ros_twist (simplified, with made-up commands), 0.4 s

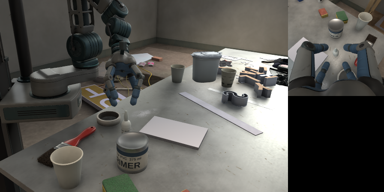R 331 -264 121, 0 -69 -72, -71 51 -49, 69, tips 0 -44 157, 44 0 157, 0 44 157, -44 0 157. Camera 248 -1027 450, 18 91 -39, 98 -18 2

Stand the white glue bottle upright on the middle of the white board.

twist: {linear: {x: 0.002, y: -0.076, z: -0.155}, angular: {x: 0.07, y: 0.01, z: -0.01}}
gripper: {position: 0.061}
thumb: {thumb_x: 0.000, thumb_y: 0.010, thumb_z: 0.000}
index: {index_x: -0.010, index_y: 0.000, index_z: 0.000}
middle: {middle_x: 0.000, middle_y: -0.011, middle_z: 0.000}
ring: {ring_x: 0.010, ring_y: 0.000, ring_z: 0.000}
